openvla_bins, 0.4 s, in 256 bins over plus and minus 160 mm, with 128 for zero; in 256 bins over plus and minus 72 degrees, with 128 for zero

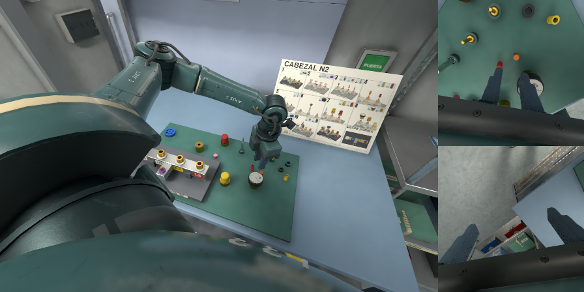R 386 173 157, 0 70 72, -68 -53 51, 110. L 136 53 624, -2 70 72, 24 70 -67, 27. Base. Head 47 46. Camera 563, 0 -70 -72

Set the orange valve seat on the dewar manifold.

128 128 128 128 128 128 255 138 140 138 127 126 126 64 128 128 128 128 128
